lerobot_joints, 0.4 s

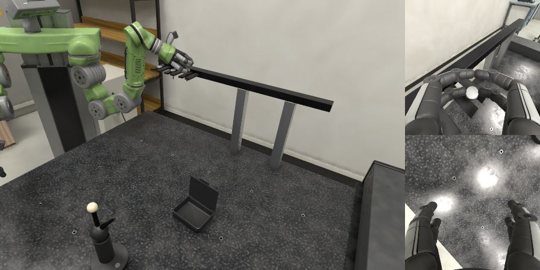R joints -16 56 51 12 128 148 121, 652 -4 158, 7 15 -99, 94 31 11, 126, tips 18 -74 147, 18 74 147, -18 74 147, -18 -74 147. L joints 55 16 86 69 31 -147 154, 261 652 381, 6 86 -50, 100 -7 0, 0, tips 18 9 130, 18 -4 130, -18 -18 130, -18 18 130. Torso joints 416. Camera 1277 467 704, -82 20 -54, 21 98 4
{"right_j1.pos": -15.6, "right_j2.pos": 55.8, "right_j3.pos": 51.2, "right_j4.pos": 12.0, "right_j5.pos": 128.0, "right_j6.pos": 147.5, "right_j7.pos": 120.6, "right_grip.pos": 100, "right_thumb_x.pos": 18.4, "right_thumb_y.pos": -73.8, "right_thumb_z.pos": 146.7, "right_index_x.pos": 18.4, "right_index_y.pos": 73.6, "right_index_z.pos": 146.7, "right_middle_x.pos": -18.4, "right_middle_y.pos": 73.6, "right_middle_z.pos": 146.7, "right_ring_x.pos": -18.4, "right_ring_y.pos": -73.6, "right_ring_z.pos": 146.7, "left_j1.pos": 55.5, "left_j2.pos": 16.5, "left_j3.pos": 86.0, "left_j4.pos": 68.7, "left_j5.pos": 30.9, "left_j6.pos": -146.6, "left_j7.pos": 154.1, "left_grip.pos": 0, "left_thumb_x.pos": 18.4, "left_thumb_y.pos": 8.9, "left_thumb_z.pos": 130.0, "left_index_x.pos": 18.4, "left_index_y.pos": -4.1, "left_index_z.pos": 129.9, "left_middle_x.pos": -18.4, "left_middle_y.pos": -18.5, "left_middle_z.pos": 130.4, "left_ring_x.pos": -18.4, "left_ring_y.pos": 18.3, "left_ring_z.pos": 130.4, "t1.pos": 416.2}

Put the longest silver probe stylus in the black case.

{"right_j1.pos": -15.6, "right_j2.pos": 55.8, "right_j3.pos": 51.3, "right_j4.pos": 12.0, "right_j5.pos": 128.0, "right_j6.pos": 147.5, "right_j7.pos": 120.5, "right_grip.pos": 100, "right_thumb_x.pos": 18.4, "right_thumb_y.pos": -73.8, "right_thumb_z.pos": 146.7, "right_index_x.pos": 18.4, "right_index_y.pos": 73.6, "right_index_z.pos": 146.7, "right_middle_x.pos": -18.4, "right_middle_y.pos": 73.6, "right_middle_z.pos": 146.7, "right_ring_x.pos": -18.4, "right_ring_y.pos": -73.6, "right_ring_z.pos": 146.7, "left_j1.pos": 48.4, "left_j2.pos": 15.6, "left_j3.pos": 87.2, "left_j4.pos": 68.7, "left_j5.pos": 26.8, "left_j6.pos": -148.7, "left_j7.pos": 155.7, "left_grip.pos": 0, "left_thumb_x.pos": 18.4, "left_thumb_y.pos": 7.8, "left_thumb_z.pos": 129.6, "left_index_x.pos": 18.4, "left_index_y.pos": -2.0, "left_index_z.pos": 128.6, "left_middle_x.pos": -18.4, "left_middle_y.pos": -14.7, "left_middle_z.pos": 128.8, "left_ring_x.pos": -18.4, "left_ring_y.pos": 14.6, "left_ring_z.pos": 128.7, "t1.pos": 416.2}
